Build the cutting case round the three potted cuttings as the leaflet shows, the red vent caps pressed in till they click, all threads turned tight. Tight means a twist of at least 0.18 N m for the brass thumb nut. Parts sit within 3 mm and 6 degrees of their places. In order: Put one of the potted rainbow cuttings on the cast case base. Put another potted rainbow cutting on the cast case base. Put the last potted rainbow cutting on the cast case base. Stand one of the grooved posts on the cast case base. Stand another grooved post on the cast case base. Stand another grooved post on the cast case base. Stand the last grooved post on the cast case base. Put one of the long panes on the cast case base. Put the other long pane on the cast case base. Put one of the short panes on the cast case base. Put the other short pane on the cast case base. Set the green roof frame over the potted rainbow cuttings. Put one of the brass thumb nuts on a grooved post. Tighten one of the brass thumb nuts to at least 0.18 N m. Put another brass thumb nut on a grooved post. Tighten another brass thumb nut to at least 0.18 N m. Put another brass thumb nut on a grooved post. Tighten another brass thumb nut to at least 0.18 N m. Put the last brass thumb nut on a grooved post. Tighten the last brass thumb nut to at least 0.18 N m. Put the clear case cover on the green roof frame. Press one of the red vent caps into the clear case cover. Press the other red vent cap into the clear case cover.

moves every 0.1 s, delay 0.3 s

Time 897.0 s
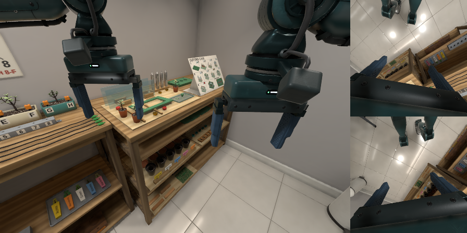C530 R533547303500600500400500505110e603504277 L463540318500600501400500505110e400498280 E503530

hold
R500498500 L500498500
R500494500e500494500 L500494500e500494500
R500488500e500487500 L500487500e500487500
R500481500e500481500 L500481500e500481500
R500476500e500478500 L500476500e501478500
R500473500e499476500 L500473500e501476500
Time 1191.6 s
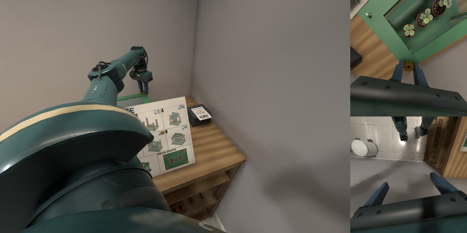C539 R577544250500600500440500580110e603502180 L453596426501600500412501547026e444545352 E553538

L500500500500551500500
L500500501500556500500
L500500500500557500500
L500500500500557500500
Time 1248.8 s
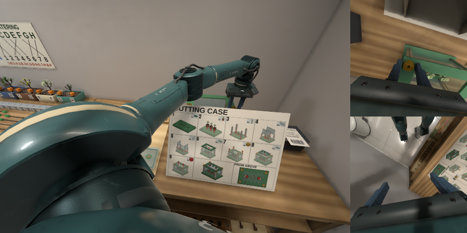C539 R577545250500600500440500580110e603502180 L571597386501600500400501492035e509545344 E553538

L500500500500442500500
L500501499500442500500e501506500
L500501499500443500500
L499501500500443500500
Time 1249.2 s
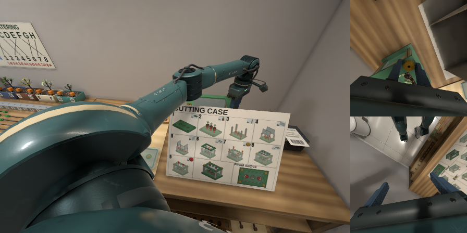C539 R577545250500600500440500580110e603502180 L571596386501600500438501422035e508545344 E553538

L500499500500443500500
L500500500500443500500
L500500500500443500500
L500500500500442500500
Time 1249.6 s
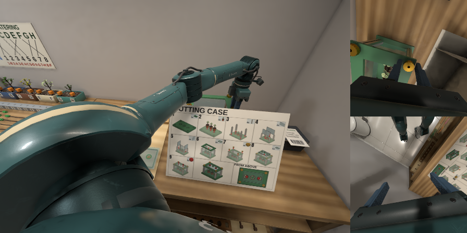C539 R577545250500600500440500580110e603502180 L571597386501600500515500401035e508547344 E553538

L500500499500442500500
L500500499500443500500
L500500500500443500500
L501500500500443500500
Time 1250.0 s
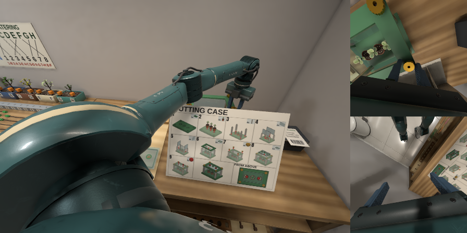C539 R577545250500600500440500580110e603502180 L571597385501600500588499452035e508548344 E553538

L501501500500443500500
L500500500500443500500
L500500500500443500500
L500500500500443500500
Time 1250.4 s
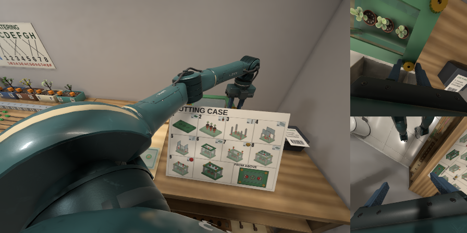C539 R577545250500600500440500580110e603502180 L571597385501600500598499521035e508548344 E553538

L500500500500442500500
L500500500500442500500
L500500500500443499500
L500500500500455500500
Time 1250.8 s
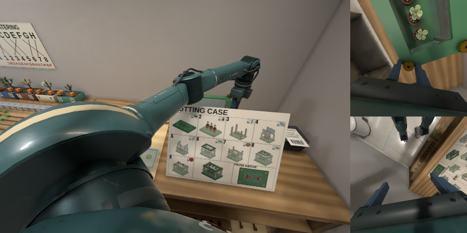C539 R577545250500600500440500580110e603502180 L571597386501600500551499586035e509548344 E553538

L500500501500477500500
hold
hold
L500500500500500500465
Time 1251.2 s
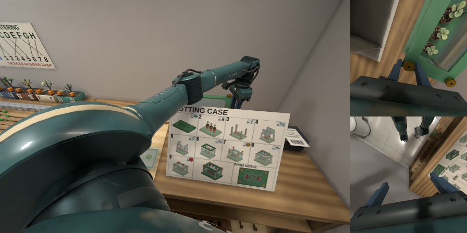C539 R578545250500600500440500580110e603502180 L571597386501600500484500599035e509548343 E553538

hold
hold
hold
hold
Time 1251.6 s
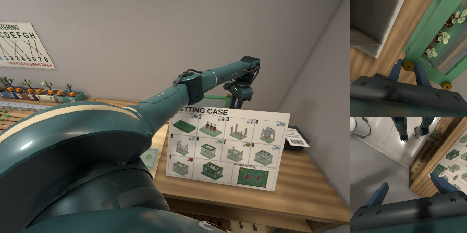C539 R577545250500600500440500580110e603502180 L571597386501600500482500598029e509548343 E553538

hold
L500500500500512500500
L500500500500533500500
L500500500500548500500
L500500500500554500500
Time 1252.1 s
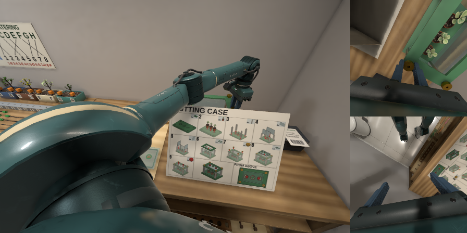C539 R577545250500600500440500580110e603502180 L571597386501600500483500599025e509548343 E553538

L499500500500555500500
L499500500500555500500
L499500500500555500500
L500500500500555500500
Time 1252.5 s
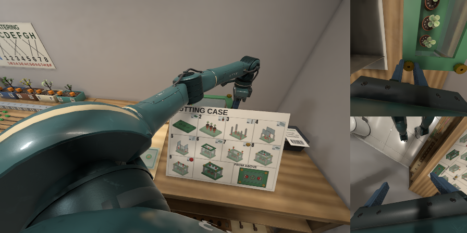C539 R577545250500600500440500580110e603502180 L571597386501600500548499587025e508548344 E553538

L500500500500555500500
L500500500501555500500
L500500500501555500500
L500500501501555500500
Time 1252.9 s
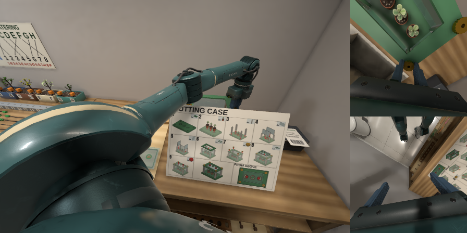C539 R577545250500600500440500580110e603502180 L571597385501600500596499528025e508548344 E553538

L500500501501555500500
L500500501501555500500
L500500501501555500500
L500500501501555500500
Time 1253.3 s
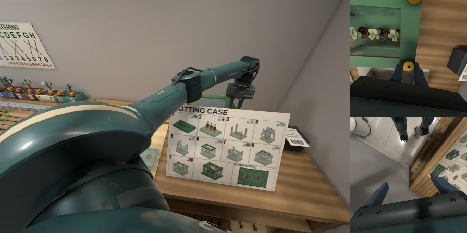C539 R577545250500600500440500580110e603502180 L571597385501600500587499452025e508547344 E553538

L500500501501555500500
L500500501501555500500
L500500501501555500500
L501500501501554500500
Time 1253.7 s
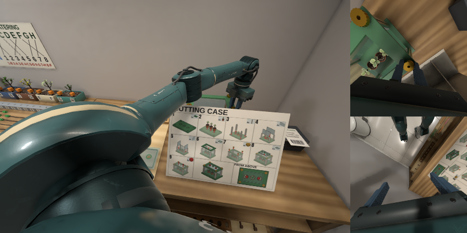C539 R577545250500600500440500580110e603502180 L571597386501600500528499404025e508547344 E553538

L501500501501555500500
L501500500501555500500
L500500500501556500500
L500500500501556500500
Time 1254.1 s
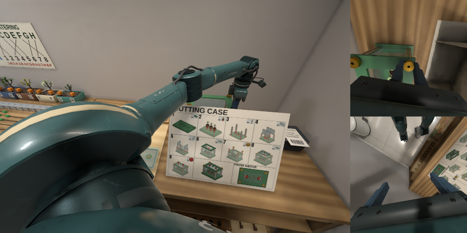C539 R577545250500600500440500580110e603502180 L571597386501600499453500412025e508546344 E553538

L500500500500556500500
L501500500500557500500
L501500500500557500500
L500500500500556500500
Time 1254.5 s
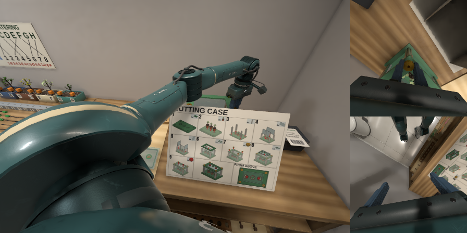C539 R577545250500600500440500580110e603502180 L571597386501600501405501470026e508546344 E553538

L500500499500548501500
L500500499500533501500
L500500500500518500500
L500500500500511500500
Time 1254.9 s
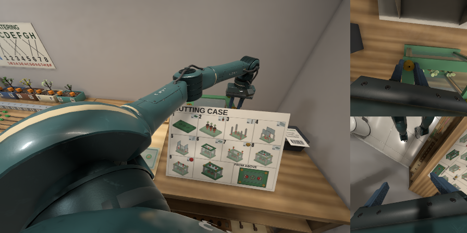C539 R577545250500600500440500580110e603502180 L571597386501600500415501552026e508546344 E553538

L500500500500507500500
hold
hold
L500500500500502500516
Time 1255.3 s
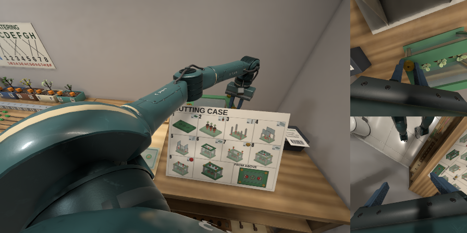C539 R577545250500600500440500580110e603502180 L571597386501600500424500565026e508546344 E553538

hold
hold
hold
hold
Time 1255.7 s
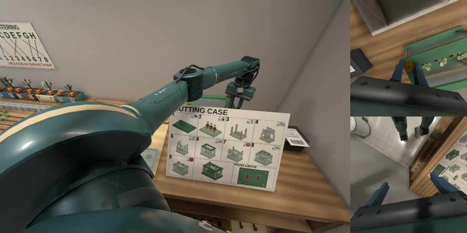C539 R577545250500600500440500580110e603502180 L571597386501600500426500567034e508546344 E553538

hold
L499490500
L496479500500498500500
L481471501500491500500
L464473501500483500500
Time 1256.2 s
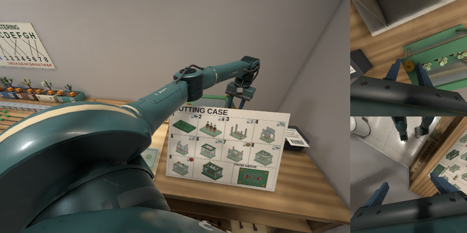C539 R577545250500600500440500580110e603502180 L571597386501600500426500567042e508545344 E553538

L450481503500477500500
L445490502499474500500
L442498502499473500500
L442502502499473500500
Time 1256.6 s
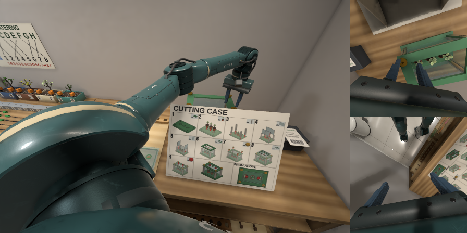C539 R577545250500600500440500580110e603502180 L561586386501600501416500555042e492542352 E553538

L441504500499473500500
L442505498499472500500
L442505495500472500500
L443506492500472501500
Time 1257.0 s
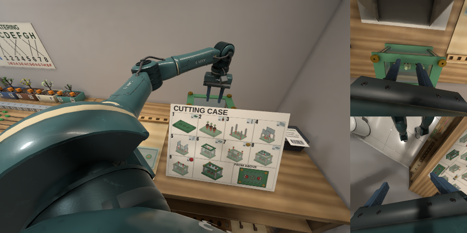C539 R577545250500600500440500580110e603502180 L538585387501600501402501520042e467544355 E553538

L444506488499472501500
L445505484499471500500
L447505479499471500500
L448505475499471500500
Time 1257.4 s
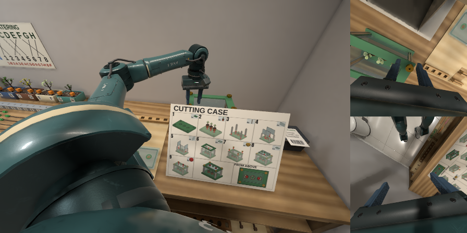C539 R578545250500600500440500580110e603502180 L514588384501600501402501480042e444544352 E553538

L451505471500472500500
L452505468500472500500
L455506465499473500500
L457508463499473500500e461492459
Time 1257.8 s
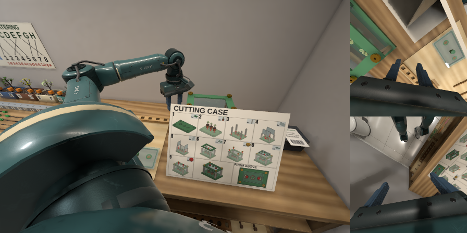C539 R578545250500600500440500580110e603502180 L492590375501600501419501442042e422542340 E553538

L458511463499474500500e465493456
L459516464499475500500e468492453
L462524466499476500500e474489454
L466532469500479500500e480491458
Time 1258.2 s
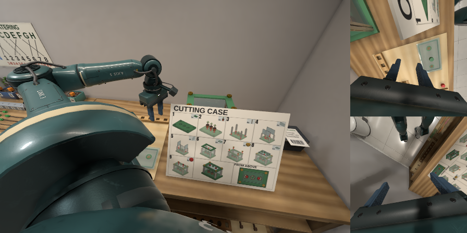C539 R578545250500600500440500580110e603502180 L474593360501600501447502415042e405538323 E553538

L473540476500483500500e487493470
L480545483500488500500e494495485
L488541491499493501500e499501499
L495530496e502503506
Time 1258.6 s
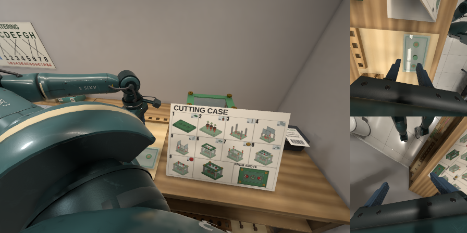C539 R577545250500600500440500580110e603502180 L459604347501600501477501403042e396534306 E553538

L499516499500500500500e503502506
L500505500
hold
hold
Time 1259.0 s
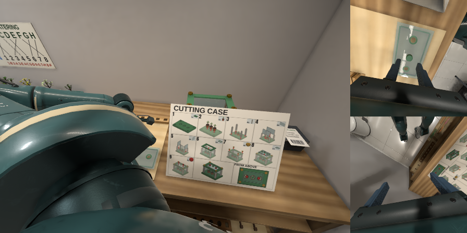C539 R578545250500600500440500580110e603502180 L455619343500600500486500401042e396534307 E553538

L500507500500499500500
L500514499
L500520498
L500520499
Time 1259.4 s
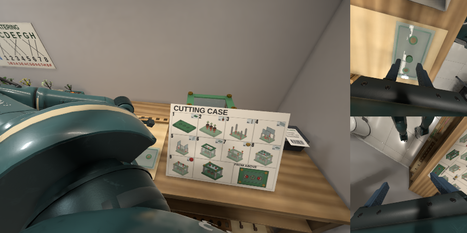C539 R577545250500600500440500580110e603502180 L455620343501600501485501401042e396535307 E553538

L500517500
L500513500
hold
L500502500
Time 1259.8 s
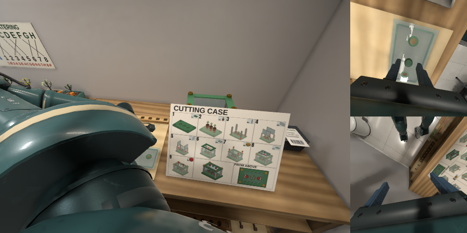C539 R577545250500600500440500580110e603502180 L455628343501600500486501401042e398535311 E553538

hold
L500500500500500500493
hold
hold
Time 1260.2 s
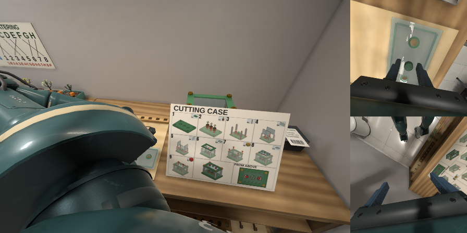C539 R577545250500600500440500580110e603502180 L455630343501600501486501401042e399536313 E553538

L500500500500500500493
hold
L500500500500500500493
hold
